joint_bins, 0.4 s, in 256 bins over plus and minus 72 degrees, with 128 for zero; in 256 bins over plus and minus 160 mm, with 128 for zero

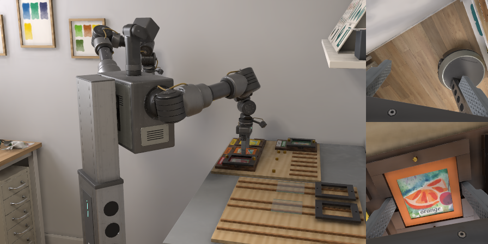R joints 100 -3 -118 66 -67 20 29, 596 -40 37, 0 0 -100, -74 -67 0, 107. L joints -10 125 10 116 -71 29 127, 376 515 230, 0 0 -100, 0 -100 0, 110. Torso joints 719. Base. Camera -673 -1570 650, 50 83 -23, 85 -52 -1

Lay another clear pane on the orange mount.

135 137 133 140 124 128 130 248 128 128 128 128 128 128 129 255 128 128 128 128
